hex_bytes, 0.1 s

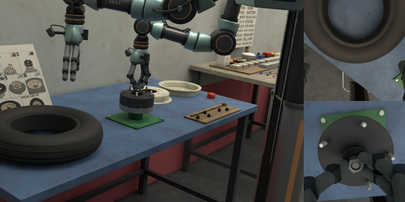R -24 378 1575, 0 100 0, 67 0 74, 14, tips 0 -16 145, 12 14 145, -12 16 146. L -222 272 1237, 0 100 0, -3 0 100, 126, tips 0 75 145, 12 -74 147, -12 -74 147. Base. Camera 528, 2 27 96, 100 -9 0

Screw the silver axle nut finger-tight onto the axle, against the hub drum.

806801800801803A8AFFD8007B480D80082880180084D80D800800800800800800000800800800800800800800800800800800800
